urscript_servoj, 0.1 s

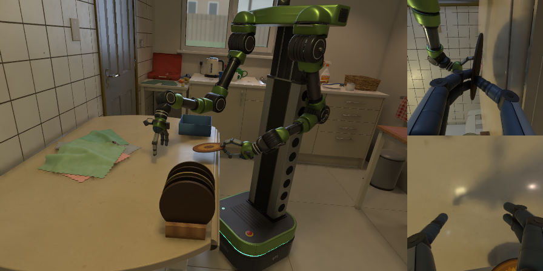R joints -12 24 83 22 -73 146, 645 -66 837, 0 0 -100, -70 -71 0, 101, tips 0 -59 146, 12 58 146, -12 59 147. L joints 4 -39 120 42 -50 -70, 372 80 847, 71 -70 -2, 6 10 -99, 0, tips 0 5 144, 12 -10 146, -12 -10 146. Torso joints 587. Base. Camera 1073 967 1342, -51 -78 -36, -85 52 6
servoj([-0.2011, 0.4134, 1.4431, 0.3822, -1.2676, 2.5446]) # right
rq_move(52) # right
set_thumb([0.000, -0.059, 0.146]) # right
set_index([0.012, 0.058, 0.146]) # right
set_middle([-0.012, 0.059, 0.147]) # right
servoj([0.0647, -0.6740, 2.0918, 0.7371, -0.8652, -1.2271]) # left
rq_move(255) # left
set_thumb([0.000, 0.005, 0.144]) # left
set_index([0.012, -0.010, 0.146]) # left
set_middle([-0.012, -0.010, 0.146]) # left
set_torso([0.587])
set_base([0.000, 0.000, 0.0000])

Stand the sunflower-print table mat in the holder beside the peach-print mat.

servoj([-0.2009, 0.4131, 1.4454, 0.3831, -1.2683, 2.5490]) # right
rq_move(53) # right
set_thumb([0.000, -0.060, 0.146]) # right
set_index([0.012, 0.059, 0.146]) # right
set_middle([-0.012, 0.058, 0.147]) # right
servoj([0.1360, -0.5786, 2.1166, 0.6757, -0.9896, -1.3493]) # left
set_thumb([0.000, -0.022, 0.126]) # left
set_index([0.012, 0.015, 0.133]) # left
set_middle([-0.012, 0.015, 0.133]) # left
set_base([0.000, 0.000, 0.0001])
